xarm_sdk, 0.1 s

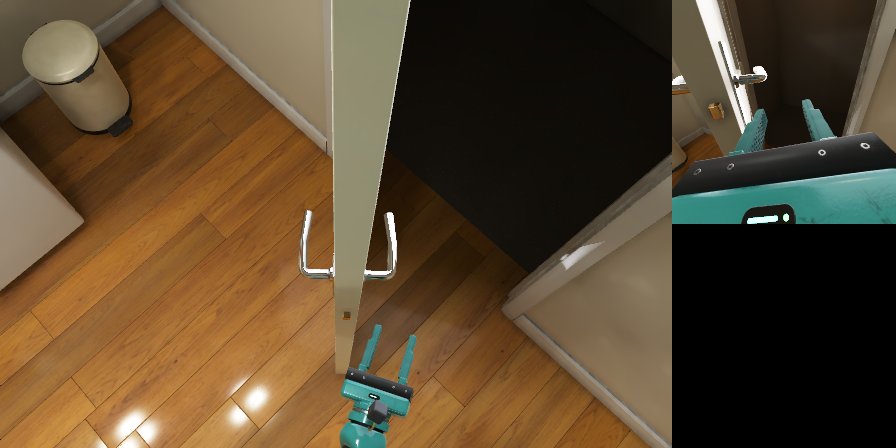R 548 -126 993, 95 -32 -2, -32 -94 16, 50. Camera 382 -28 2007, 35 0 -94, 0 -100 0
arm.set_servo_cartesian([547.9, -126.2, 992.6, 96.4, -80.8, 64.9])
arm.set_gripper_position(390)

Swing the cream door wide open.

arm.set_servo_cartesian([574.0, -155.8, 996.2, 159.6, -83.7, 4.9])
